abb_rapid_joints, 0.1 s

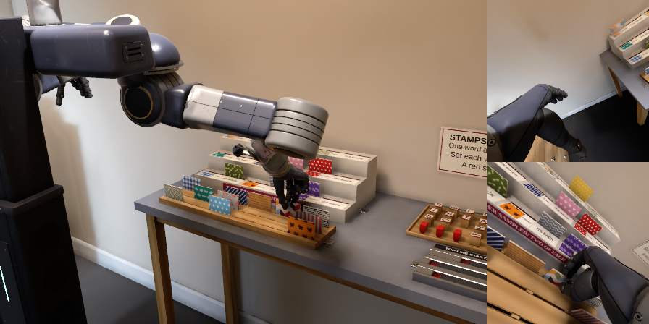R joints 85 80 -121 113 26 -42 69, 434 -337 60, 6 -1 -100, 99 -14 6, 12, tips 15 33 124, 23 60 126, 7 61 125, -10 40 66, -22 39 59. L joints -24 109 70 121 -79 -102 -96, 372 349 320, 0 0 -100, -100 0 0, 96, tips 15 12 123, 21 -106 124, 4 -106 125, -13 -107 122, -28 -104 102. Torso joints 574. Base. Camera -626 -808 589, 82 47 -33, 48 -88 -5
T_ROB_R: MoveAbsJ [85.3,80.2,-120.9,112.7,25.8,-42.2,68.7], vmax, fine, tool0;
T_ROB_R: g_MoveTo 12.3;
T_ROB_R: Set_thumb [14.7,33.1,124.3];
T_ROB_R: Set_index [23.3,60.3,125.7];
T_ROB_R: Set_middle [6.6,60.6,125.3];
T_ROB_R: Set_ring [-9.7,40.1,65.9];
T_ROB_R: Set_little [-21.6,39.0,59.4];
T_ROB_L: MoveAbsJ [-24.3,108.9,70.4,121.0,-79.4,-101.6,-95.6], vmax, fine, tool0;
T_ROB_L: g_MoveTo 96.0;
T_ROB_L: Set_thumb [15.1,12.0,123.1];
T_ROB_L: Set_index [21.1,-105.7,124.2];
T_ROB_L: Set_middle [4.0,-106.2,125.3];
T_ROB_L: Set_ring [-12.5,-106.9,121.5];
T_ROB_L: Set_little [-28.1,-104.4,102.2];
Set_torso [573.8];
Set_base [0.0,0.0,0.0];

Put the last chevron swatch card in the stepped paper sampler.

T_ROB_R: g_MoveTo 2.1;
T_ROB_R: Set_thumb [14.8,37.6,124.3];
T_ROB_R: Set_index [23.3,54.0,125.8];
T_ROB_R: Set_middle [6.6,56.2,125.3];
T_ROB_R: Set_ring [-9.7,40.1,65.5];
T_ROB_R: Set_little [-21.7,39.6,58.9];
